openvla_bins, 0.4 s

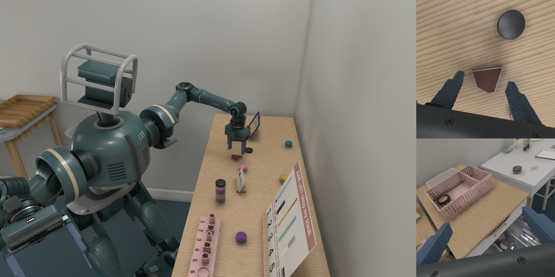R -327 268 659, 65 70 -30, -69 37 -62, 110. L 136 52 1488, 1 87 49, 78 30 -55, 66. Base. Camera 831, -1 -87 -50

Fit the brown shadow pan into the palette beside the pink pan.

128 128 128 128 128 128 255 129 144 138 130 128 128 152 128 128 128
